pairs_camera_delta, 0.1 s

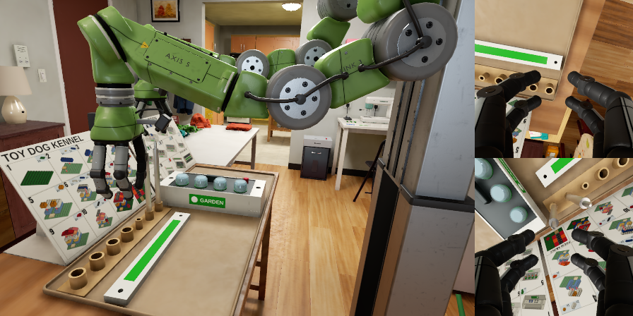R -266 -89 853, -4 96 29, -70 18 -69, 44, tips 18 -31 147, 18 30 146, -18 30 147, -18 -30 146. L -209 53 507, -3 96 28, -3 28 -96, 32, tips 19 24 147, 18 -24 147, -18 -24 147, -18 24 147. Base. Camera 453, 3 -96 -29

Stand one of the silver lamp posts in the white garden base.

R: position x=+0 y=+8 z=+3 grip=-6 thumb thumb_x=+0 thumb_y=+5 thumb_z=+0 index index_x=+0 index_y=-5 index_z=+0 middle middle_x=+0 middle_y=-6 middle_z=+0 ring ring_x=+0 ring_y=+4 ring_z=+0 | L: position x=+0 y=+0 z=+0 grip=-1 thumb thumb_x=+0 thumb_y=+0 thumb_z=+0 index index_x=+0 index_y=-1 index_z=+0 middle middle_x=+0 middle_y=+0 middle_z=+0 ring ring_x=+0 ring_y=-1 ring_z=+0 | base forward=+0 left=+0 turn_left=+0.0
